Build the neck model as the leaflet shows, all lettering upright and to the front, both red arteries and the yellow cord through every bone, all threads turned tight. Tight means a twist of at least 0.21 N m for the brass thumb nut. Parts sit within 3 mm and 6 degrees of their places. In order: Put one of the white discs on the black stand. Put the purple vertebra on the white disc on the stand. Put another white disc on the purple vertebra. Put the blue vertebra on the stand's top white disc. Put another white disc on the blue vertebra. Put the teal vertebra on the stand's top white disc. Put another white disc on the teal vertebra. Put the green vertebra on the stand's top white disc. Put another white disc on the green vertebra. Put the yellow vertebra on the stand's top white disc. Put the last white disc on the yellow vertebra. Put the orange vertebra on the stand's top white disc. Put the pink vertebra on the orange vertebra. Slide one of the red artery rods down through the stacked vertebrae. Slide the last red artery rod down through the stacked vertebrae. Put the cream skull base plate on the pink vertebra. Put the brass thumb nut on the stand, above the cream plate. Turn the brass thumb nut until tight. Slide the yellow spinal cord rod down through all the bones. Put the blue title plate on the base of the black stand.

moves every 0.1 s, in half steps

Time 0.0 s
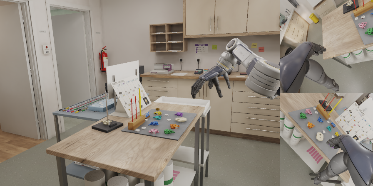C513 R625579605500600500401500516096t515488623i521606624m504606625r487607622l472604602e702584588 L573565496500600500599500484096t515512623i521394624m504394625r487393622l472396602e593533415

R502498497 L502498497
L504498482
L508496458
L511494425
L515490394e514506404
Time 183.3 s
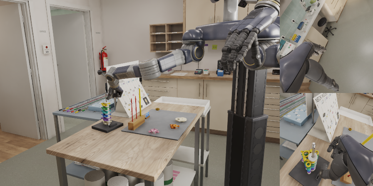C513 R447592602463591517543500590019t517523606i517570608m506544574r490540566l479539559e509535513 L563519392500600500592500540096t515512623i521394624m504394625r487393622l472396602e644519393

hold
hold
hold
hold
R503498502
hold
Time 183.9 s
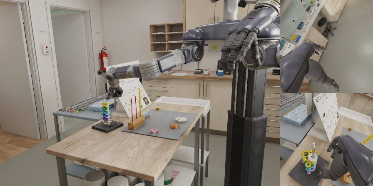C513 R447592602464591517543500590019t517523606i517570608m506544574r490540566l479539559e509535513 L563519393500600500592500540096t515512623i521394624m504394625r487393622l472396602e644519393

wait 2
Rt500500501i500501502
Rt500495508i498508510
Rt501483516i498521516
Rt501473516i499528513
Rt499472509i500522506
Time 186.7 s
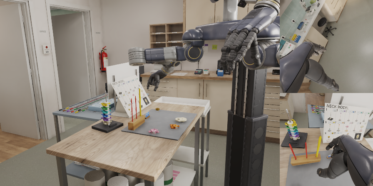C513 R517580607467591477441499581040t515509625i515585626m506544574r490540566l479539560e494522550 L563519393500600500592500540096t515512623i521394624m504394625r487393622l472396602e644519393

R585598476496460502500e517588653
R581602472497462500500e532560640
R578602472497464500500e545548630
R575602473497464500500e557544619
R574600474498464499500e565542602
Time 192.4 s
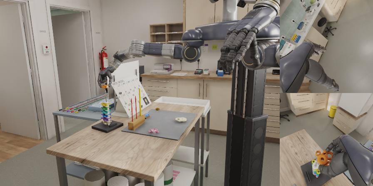C513 R436572613505590457400502493025t515520624i515574625m506545563r490543556l478542551e496513575 L563519393500600500592500540096t515512623i521394624m504394625r487393622l472396602e644519393

hold
R502502504
R503500500500500503500
hold
hold
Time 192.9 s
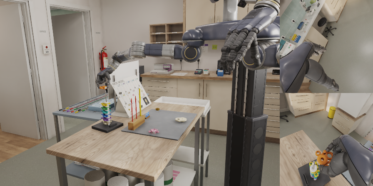C513 R434573613503590457400501493025t515520624i515574625m506545563r490543556l478542551e497514576 L563519393500600500592500540096t515512623i521394624m504394625r487393622l472396602e644519393

hold
R511500486504500498500
R516500470507500498500
R514506470505500497500
R510514480
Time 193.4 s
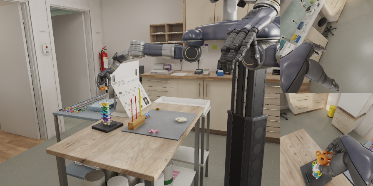C513 R436574609505592460400502493025t515520624i515574625m506545563r490543556l478542551e495513569 L563519393500600500592500540096t515512623i521394624m504394625r487393622l472396602e644519393

R506518492501498498500e499502494
R504516501
R502508504
Rt499512498
hold
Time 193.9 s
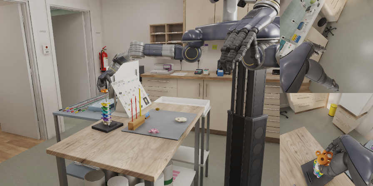C513 R436577608506592461400503492025t515520624i515574625m506545563r490543556l478542551e495514568 L563518393500600500592500540096t515512623i521394624m504394625r487393622l472396602e644519393

R503498500
hold
hold
R502522501
R503546500
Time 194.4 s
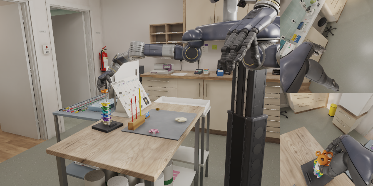C513 R436578608506592461400503493025t514520624i515574625m506545563r490543556l478542551e495515569 L563519393500600500592500540096t515512623i521394624m504394625r487393622l472396602e644519393

R504562501t502512498i501488498
R502564501
R502552501
R503532500e502510507
R504514501e502500504
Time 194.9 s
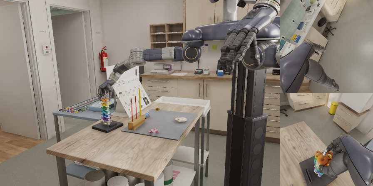C513 R436593608506592461400503492025t515520624i515574625m506545563r490543556l478542551e495523571 L563519393500600500592500540096t515512623i521394624m504394625r487393622l472396602e644519393

Re501502498
hold
hold
Rt500509499i501491499
Rt500503500i500497500
Rt500499500i500501500
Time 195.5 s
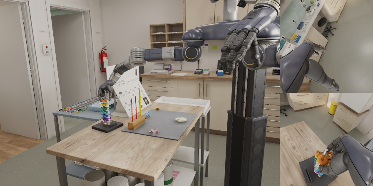C513 R436594608506592461400503493025t515519624i515575625m506545563r490543556l478542551e495523571 L563519393500600500592500540096t515512623i521394624m504394625r487393622l472396602e644519393

Rt500498500i500502500
Rt500497500i500503500
Rt500496500i500504500
Rt500490500i500509500m500499505r500498504l501498503
Rt500492500i500507500m500498507r500499504l501497504
